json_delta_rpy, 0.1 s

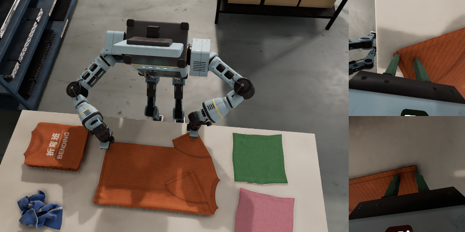R 551 -258 839, -1 0 -100, -100 0 1, 39. L 430 247 839, 0 -1 -100, 100 -1 0, 39. Base. Camera 1113 243 2418, -45 -7 -89, -11 99 -3

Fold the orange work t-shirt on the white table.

{"right": {"position": {"x": -0.1, "y": -0.1, "z": -1.7}}, "left": {"position": {"x": -0.2, "y": 0.0, "z": -1.3}}}
